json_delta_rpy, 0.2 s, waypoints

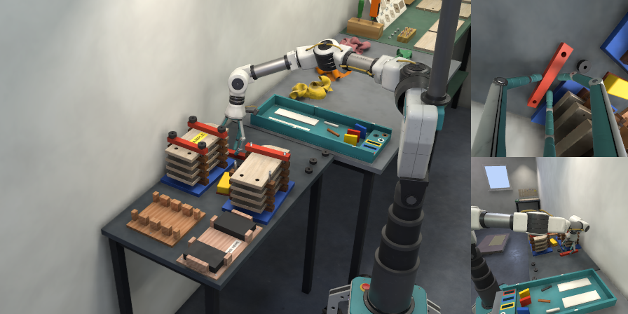R 688 -274 29, 4 20 -98, 21 95 21, 39, tips 0 -26 199, 22 13 199, -22 13 199. Base. Camera 227 1748 1437, 18 -80 -57, -98 -22 0

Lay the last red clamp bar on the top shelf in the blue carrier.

{"arm": {"position": {"x": 0.5, "y": 2.3, "z": -11.0}, "rotation": {"roll": 0.0, "pitch": -0.1, "yaw": 0.0}, "grip": 0.11, "thumb": {"thumb_x": 0.0, "thumb_y": 8.5, "thumb_z": 0.0}, "index": {"index_x": -7.6, "index_y": -4.5, "index_z": 0.0}, "middle": {"middle_x": 7.6, "middle_y": -4.5, "middle_z": 0.0}}, "base": {"forward": 0.1, "left": 0.1, "turn_left": 0.0}}
